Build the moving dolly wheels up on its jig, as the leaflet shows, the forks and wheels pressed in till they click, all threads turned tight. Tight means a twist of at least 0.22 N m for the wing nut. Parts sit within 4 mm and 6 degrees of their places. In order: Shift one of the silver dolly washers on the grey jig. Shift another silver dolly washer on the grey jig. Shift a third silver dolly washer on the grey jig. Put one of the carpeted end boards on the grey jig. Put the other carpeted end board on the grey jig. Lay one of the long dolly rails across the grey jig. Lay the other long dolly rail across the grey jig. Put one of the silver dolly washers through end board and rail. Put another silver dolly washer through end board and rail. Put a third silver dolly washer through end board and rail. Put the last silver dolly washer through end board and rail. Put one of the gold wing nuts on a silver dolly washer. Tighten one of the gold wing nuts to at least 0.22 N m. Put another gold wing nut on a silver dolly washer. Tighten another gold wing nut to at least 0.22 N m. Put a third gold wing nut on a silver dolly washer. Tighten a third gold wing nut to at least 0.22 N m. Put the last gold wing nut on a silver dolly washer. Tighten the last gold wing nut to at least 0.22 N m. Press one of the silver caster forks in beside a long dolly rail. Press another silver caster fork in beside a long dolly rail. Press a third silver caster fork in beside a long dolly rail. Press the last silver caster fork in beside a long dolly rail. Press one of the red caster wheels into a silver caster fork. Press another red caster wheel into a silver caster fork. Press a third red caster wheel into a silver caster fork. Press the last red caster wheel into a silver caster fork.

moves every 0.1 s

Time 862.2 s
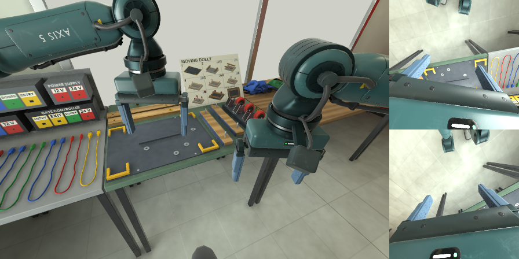C537 R535571301500600500400500506110e607528286 L478559322500600500400500505110e408519301

hold
R500503500 L500503500
R500508500e500508500 L500508500e500508500
R500514500e500514500 L500513500e500514500
R500513500e500514500 L500513500e500514500
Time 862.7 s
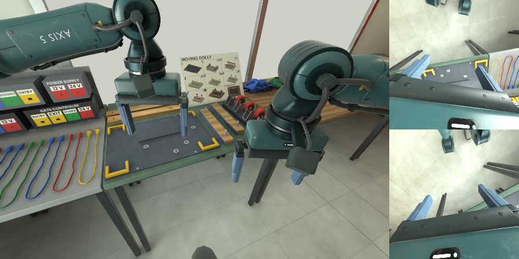C537 R535572301500600500400500506110e607528286 L478559322499600500400499505110e407518301

R500506500 L500506500e500507500
hold
hold
hold
hold
B502499502
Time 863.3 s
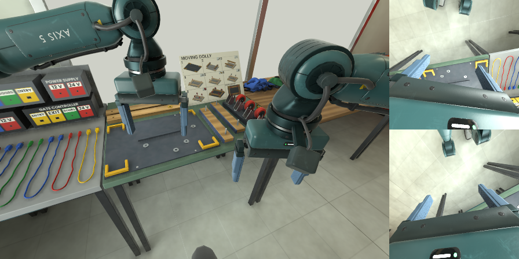C537 R535571301500600500400500506110e607529287 L478559322500600500400499505110e408519301

B508495507
B518490514
B528485521
L501501502 B537481528
B545477535
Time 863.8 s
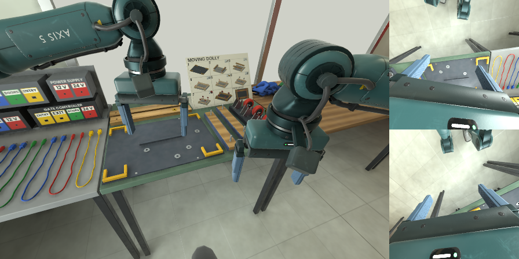C537 R535571301500600500400500506110e607529287 L478559322500600500400500505110e408519301

B551474540
B557471544
B560470546
B562469548
B563469550
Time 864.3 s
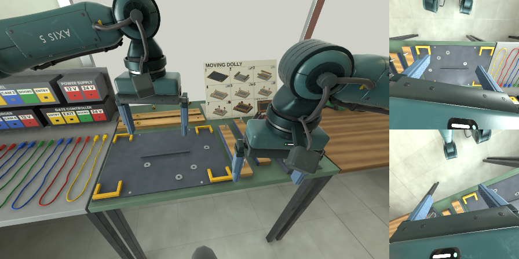C537 R535571301500600500400500506110e607529281 L478559322500600500400500505110e407519300

B562469549
B559471546
B555473542
B550475539
B542478533
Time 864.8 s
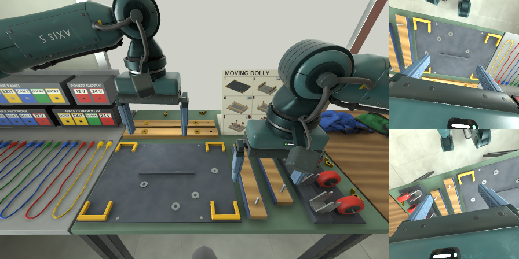C537 R535572301500600500400500506110e607529283 L478559322499600500400499505110e407519300

B534482527
B526486520
B516491513
hold
hold
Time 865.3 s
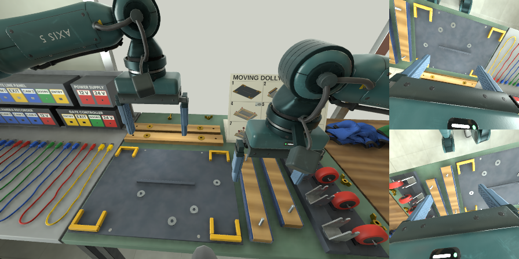C537 R535572301500600500400500506110e607529286 L478559322499600500400499505110e407519301

hold
R496509507500500500460 L489503501 B501500501
R493519515500500500460 L477508504
R488530523500500500460 L460513506
R485535527500500500460 L450517506
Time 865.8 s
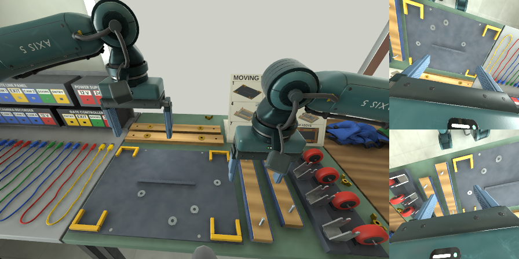C537 R532581308500600500400500506084e605532290 L466563323500600500400500505110e400522298

R484539530500500500460 L444519506
R484539531501500500460 L442522507e460518469
R484539531501500501463 L442523507e464516467
R484539530 L442523506e468515466
R484540531 L442523506
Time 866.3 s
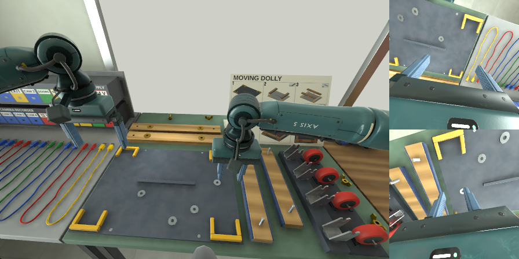C537 R524601324500600499400500506039e595543297 L436574327500600500400500505110e380531282

R484540530 L442522507
R486536526 L444521506
R490530520 L447520506
R494520513 L459515504
R497512507 L472510503
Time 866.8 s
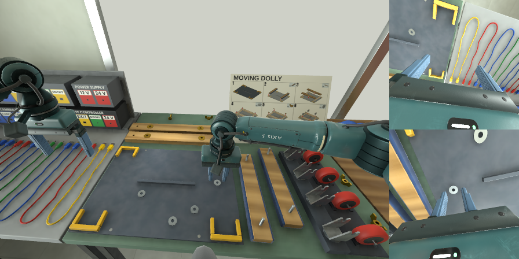C537 R519617334500600499400500506034e585551302 L411584330500600500400500505110e371538267

R498505503 L486504502
hold
L500500500
hold
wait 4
R501499500 L501500500
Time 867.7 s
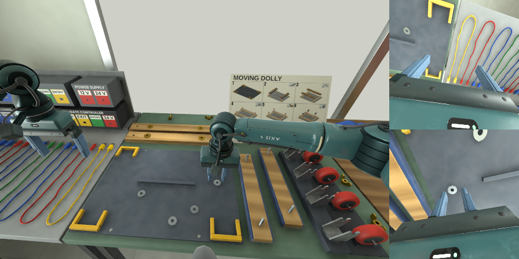C537 R518618334500600500400500506034e585552302 L409585330500600500400500505110e370539266

hold
hold
hold
R502507499501501499500
R504513498
R503513498500501499500
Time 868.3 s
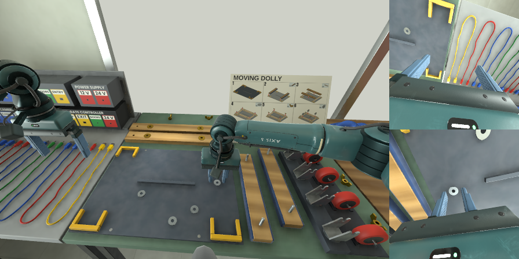C537 R519620334501600501400501507034e585553301 L409585330500600500400500505110e371539266

R501508500
R499504500
hold
R500500500
R500500500500500500466
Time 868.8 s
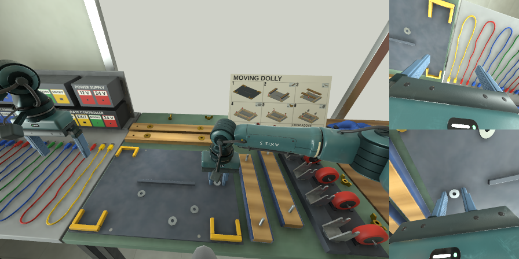C537 R519622334501600501400501507034e585554301 L409585330500600500400500505110e371539266

hold
hold
hold
R500499500
R500495500
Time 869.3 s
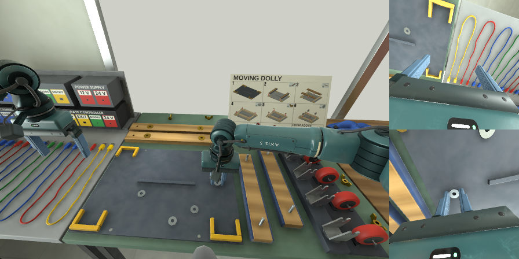C537 R519622334501600500400501507022e585554301 L409585330500600500400500505110e371539266

R500491500
R500488500
R501488500
hold
R500498500
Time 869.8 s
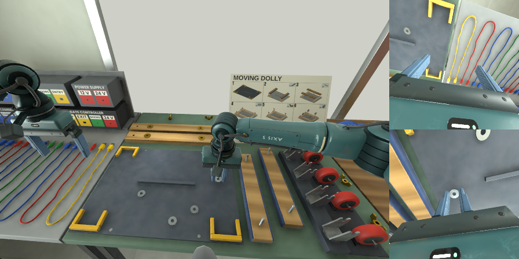C537 R520617334501600500400501507022e586552301 L409585330500600500400500505110e371539266

hold
hold
R495494502
R489491504
R478496508501500500500
R471506510
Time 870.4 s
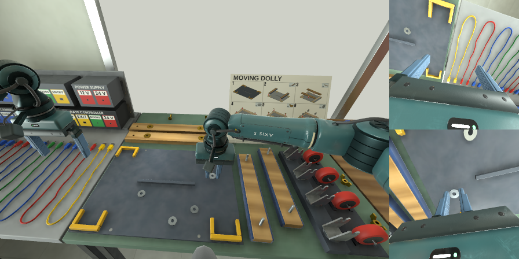C537 R513616336501600501400501507022e581551303 L409585330500600500400500505110e370539266

R473514510501500500500
R480516508
R489513504
R495509501
hold
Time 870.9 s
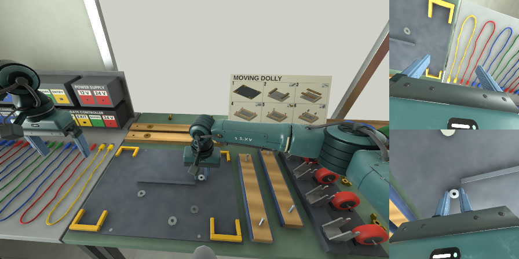C537 R506622339501600502400501507022e571554305 L409585330500600500400500505110e371539266

hold
hold
R500500501500500500512
hold
R500500500
hold
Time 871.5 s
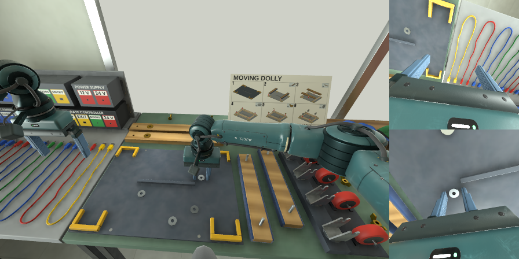C537 R506622339501600502400501507034e571555305 L409585330500600500400500505110e371539266

R500496498
R500487496
R497481487
R494481472e507486500 L500499500
R492487459e508492499
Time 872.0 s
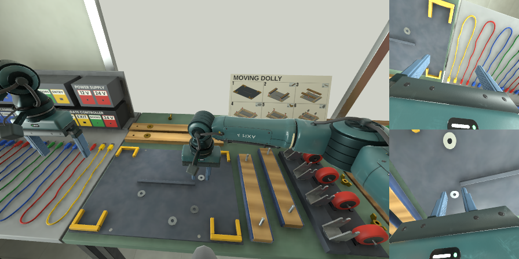C537 R505617335501600502400501507034e573551305 L409585330500600500400500505110e371539266

R491494453499500500500e505498499
R491503454e502504499
R492510462e498506500
R495512473499500500500
R497510485
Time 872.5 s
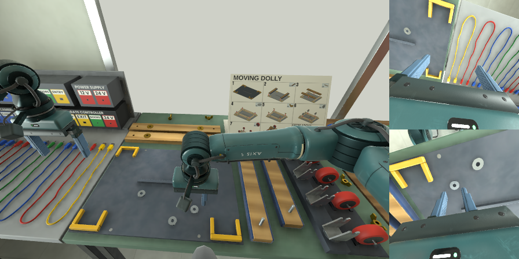C537 R500617313501600501400501507034e574552305 L409584330500600500400500505110e371539266

R499506494
hold
hold
hold
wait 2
R499505500
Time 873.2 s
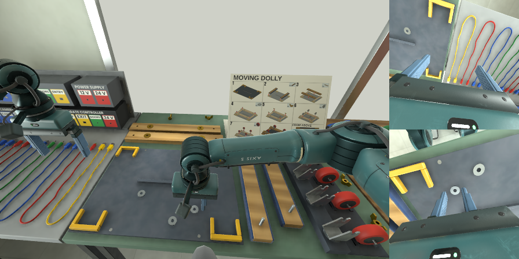C537 R500618311501600501400501507034e573553305 L409584330500600500400500505110e371539266

R498509500
R498510500499500500500
R499506501
R500503500
hold
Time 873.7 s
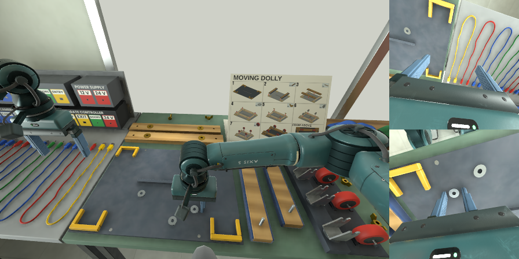C537 R499622311501600500400501507034e573555305 L409584330500600500400500505110e371539266

hold
R500500500500500501466
hold
hold
hold
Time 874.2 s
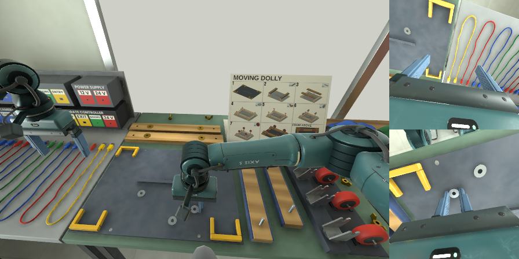C537 R499622311500600500400500507023e573555305 L409584330500600500400500505110e371539266

R500499500
R500495500
R500491500
R500488500
R500489500
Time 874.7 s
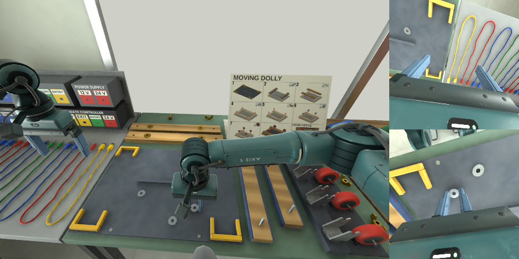C537 R499619311500600500400500507022e573554305 L409584330500600500400500505110e371539266

R500493500
R500497500
hold
hold
R501499505
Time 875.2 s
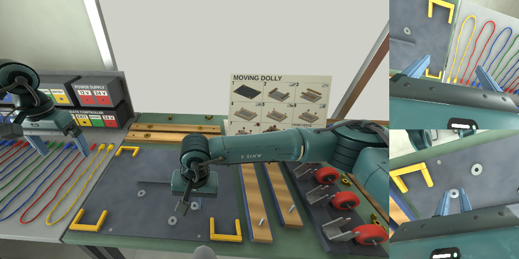C537 R499617311500600500400500507022e573552305 L409584330500600500400500505110e371539266

R501499510501500499500
R501506515
R501514515
R501514511
R500509505
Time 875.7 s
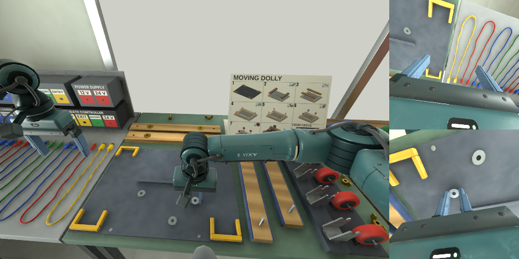C537 R500621317501600501400501507022e573554305 L409584330500600500400500505110e371539266

R500504502
R500502500
hold
hold
R500500500500500500512
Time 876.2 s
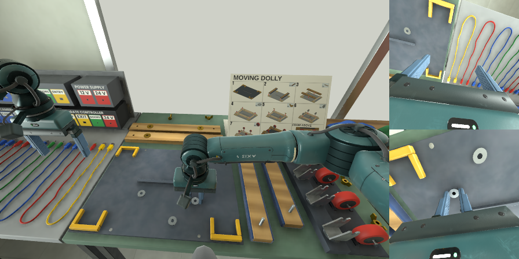C537 R500622318501600501400501507023e572555305 L409584330500600500400500505110e371539266

hold
hold
hold
R499498500
R497490498
R493482494
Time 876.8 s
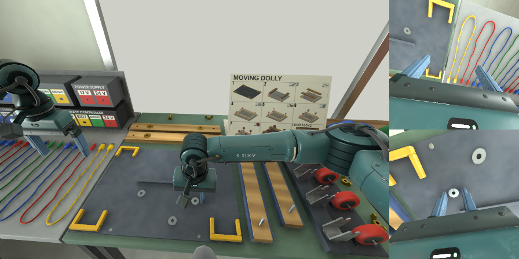C537 R500620317501600501400501507034e572554305 L409584330500600500400500505110e371539266

R482481483
R470486472
R466496469
R470506473
R481511483
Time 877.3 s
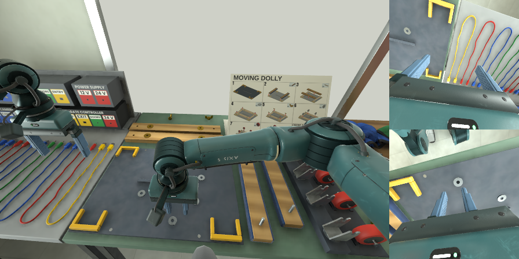C537 R488615307501600501400501507034e560553307 L409584330500600500400500505110e371539266

R491509492
R497505497
R499502499
hold
hold
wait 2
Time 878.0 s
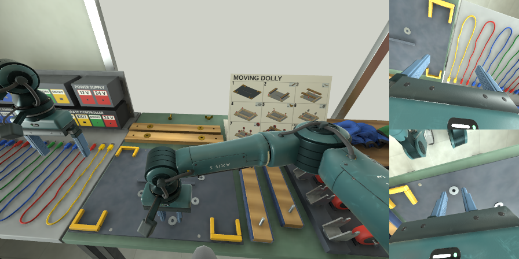C537 R484618303501600501400501507034e557554307 L409584330500600500400500505110e371539266

hold
R501505500
R501509500499501501500
R500510500
R500507500500500500500
hold
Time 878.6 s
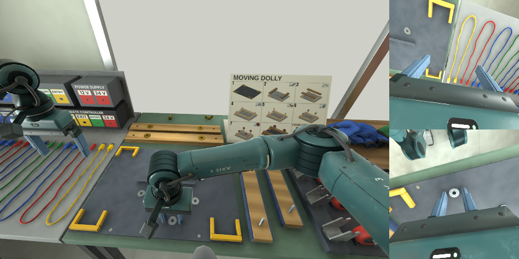C537 R484622303500600500400500508034e558556307 L409584330500600500400500505110e371539266

hold
R500500500500500500466
hold
hold
hold
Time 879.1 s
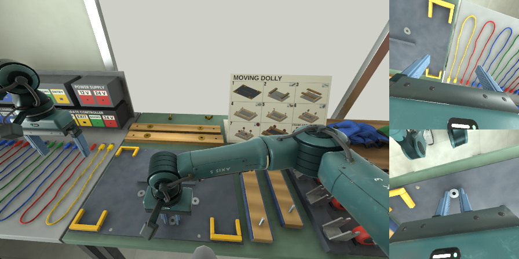C537 R484622303501600500400500507022e558556307 L409584330500600500400500505110e371539266

hold
hold
R500499500
R500495500
R500491500
R500488500
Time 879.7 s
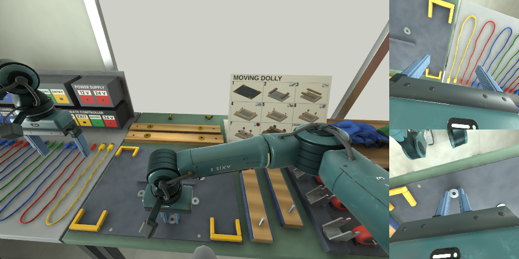C537 R484620303500600500400500508021e558555307 L409584330500600500400500505110e371539266

R500488500
hold
R500497500
hold
hold
R500500513
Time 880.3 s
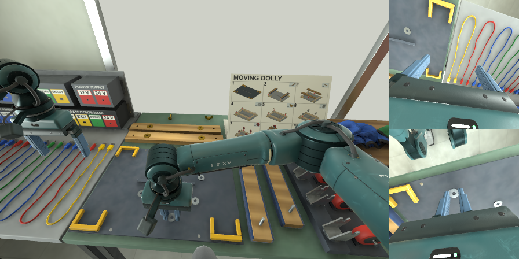C537 R484617303500600500400500508021e558554307 L409584330500600500400500505110e371539266

R500500526
R500505535
R500511535
R500513524
R500510512
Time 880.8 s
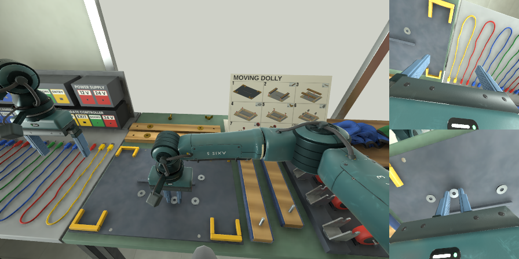C537 R484620318501600500400501508021e557555307 L409584330500600500400500505110e371539266

R500506504
hold
hold
hold
R500500499500500500513
hold
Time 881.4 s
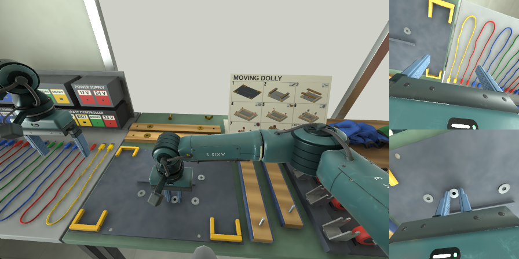C537 R484622319501600500400501507025e557555307 L409584330500600500400500505110e371539266

R500500500
hold
R501495500500500500536
R504487501
R515480503
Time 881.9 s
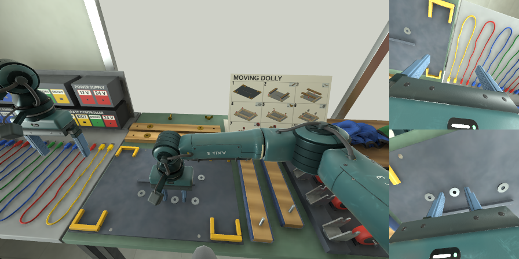C537 R485620319501600500400501507052e558554307 L409584330500600500400500505110e371539266

R532477506
R547478509
R556482512
R561487512
R562491512500501500500
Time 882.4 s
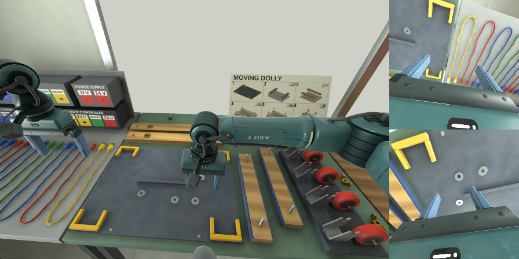C537 R509610323500600501400500507070e581548304 L409584330500600500400500505110e371539266

R563494513
R563496513
R563499513
R562501513
R562505513
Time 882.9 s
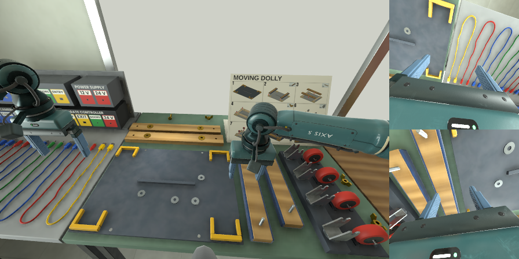C537 R542608330500600501400500508070e605546290 L409584330500600500400500505110e371539266

R561508513499501500500
R556512511
R546515509
R532514507e510502488
R518511504e505499494
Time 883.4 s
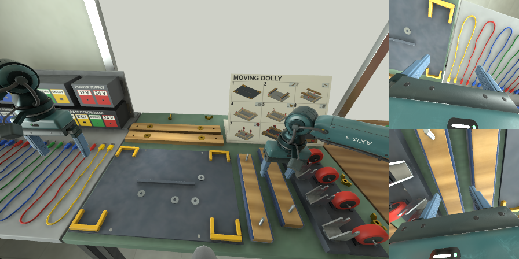C537 R568614335500600499400500509070e616548279 L409584330500600500400500505110e370539266

R508507502
hold
hold
hold
hold
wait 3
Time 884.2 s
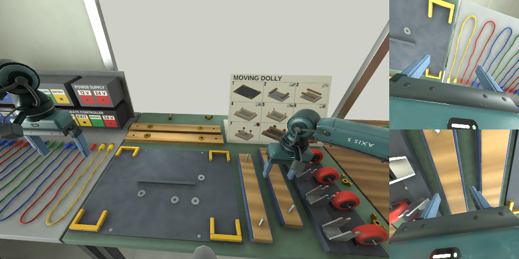C537 R570616335500600499400500509070e617548279 L409584330500600500400500505110e371539266

R500510500
R501518500500501499500
R501518500
R500511501
hold
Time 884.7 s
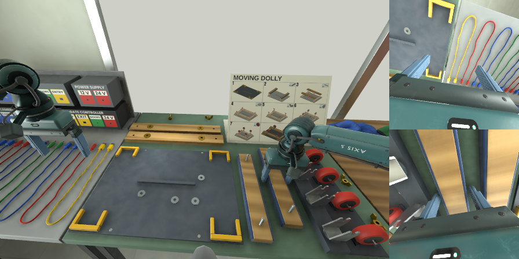C537 R570623335501600499400501510070e616550279 L409584330500600500400500505110e371539266

hold
hold
R500500500501500500460
R500500500500500500460
R500500500500500500460
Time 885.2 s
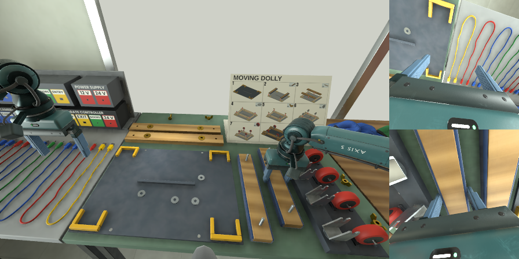C537 R570623335501600500400501510058e616551279 L409584330500600500400500505110e371539266

R500500500500500500490
R500496500500500500490
R500489500500500500490
R500483500
R500481500 L500500500
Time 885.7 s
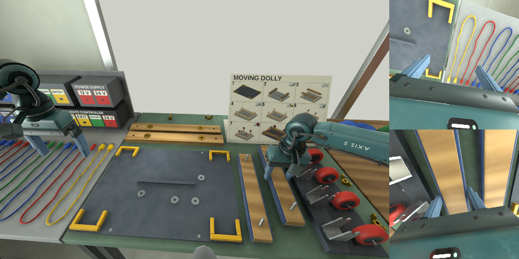C537 R570618335501600500400501510058e616549279 L409584330500600500400500505110e371539266

R500484500
R500491500
R500497500
hold
hold
R493490499
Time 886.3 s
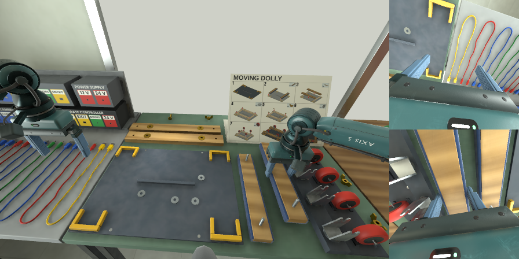C537 R570615335501600500400501510058e617548279 L409584330500600500400500505110e371539266

R485480498
R474472497500499500500
R465471496
R457477496500499500500
R452486495
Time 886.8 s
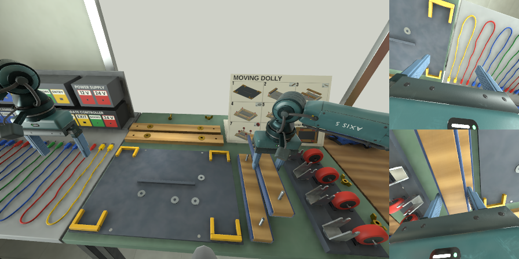C537 R553603334501600500400501509058e611544285 L409584330500600500400500505110e371539266

R450497494500499500500
R451506495e470502524
R453516495e468505523
R456523496e471508519
R464525496500499501500
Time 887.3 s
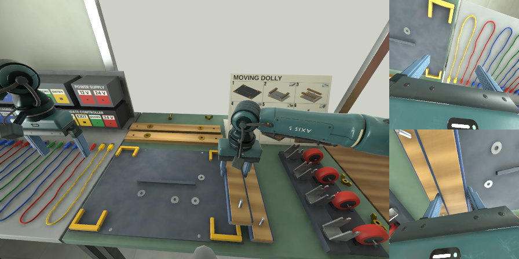C537 R529609332501600500400501508058e596546297 L409584330500600500400500505110e371539266

R473522497
R484516498
R492511499
hold
hold
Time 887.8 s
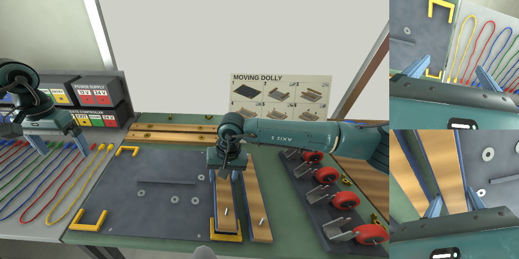C537 R523616331500600500400500507058e589550300 L409584330500600500400500505110e371539266

R500499500
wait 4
R500500500
R500502499
R500504499
R500505500
